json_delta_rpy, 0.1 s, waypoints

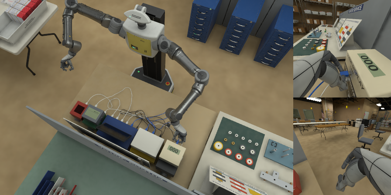R 555 -461 223, 46 26 -85, 50 -87 0, 10, tips 17 32 122, 18 70 123, 7 47 80, -11 43 71. L 690 607 149, 61 2 -79, 10 -99 4, 2, tips 18 -38 122, 19 -63 123, 7 -49 68, -11 -46 60. Base. Camera 1135 671 1838, -36 -23 -90, -45 89 -5

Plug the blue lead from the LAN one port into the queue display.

{"right": {"position": {"x": 0.0, "y": -0.2, "z": -0.1}, "rotation": {"roll": 0.0, "pitch": -0.1, "yaw": -0.3}, "thumb": {"thumb_x": 0.1, "thumb_y": -0.1, "thumb_z": 0.0}, "index": {"index_x": 0.0, "index_y": 0.5, "index_z": -0.1}, "middle": {"middle_x": 0.0, "middle_y": 0.1, "middle_z": 0.2}, "ring": {"ring_x": 0.2, "ring_y": -0.1, "ring_z": -0.7}}, "left": {"position": {"x": 0.9, "y": 0.6, "z": -0.2}, "rotation": {"roll": 0.2, "pitch": 0.0, "yaw": -0.3}, "grip": 0.00, "thumb": {"thumb_x": 5.0, "thumb_y": -32.6, "thumb_z": -17.5}, "index": {"index_x": 6.4, "index_y": 30.0, "index_z": -22.0}, "middle": {"middle_x": 0.0, "middle_y": 0.0, "middle_z": -0.8}, "ring": {"ring_x": 0.0, "ring_y": -0.9, "ring_z": -0.8}}, "base": {"forward": 0.2, "left": 0.0, "turn_left": 0.0}}
